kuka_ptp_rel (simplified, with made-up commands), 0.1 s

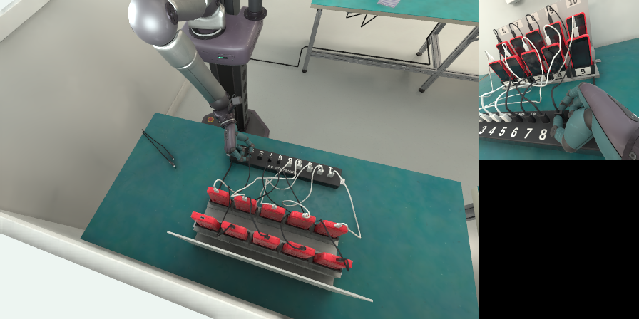R joints -7 70 16 123 -16 -70 46, 436 270 44, 13 81 -57, 99 -15 2, 0, tips 19 36 106, 19 54 109, 6 45 63, -10 44 55, -21 42 49. Torso joints 744. Base. Camera 796 372 754, -42 -18 -89, -28 96 -6

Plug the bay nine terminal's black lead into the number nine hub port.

PTP_REL {A1 0.16, A2 -0.47, A3 0.26, A4 0.12, A5 0.49, A6 1.09, A7 0.31}
GRIP(0.2)
